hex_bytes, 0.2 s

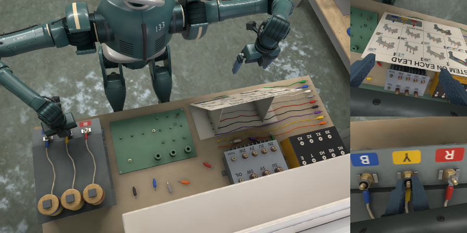R -315 1075 358, 0 100 1, 91 0 42, 13. L 366 806 543, 0 100 0, 97 0 25, 110. Base. Camera 1987, 11 92 38, 99 -11 0

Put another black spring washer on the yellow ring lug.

800800800800800800E9E800800800800800800000800800800
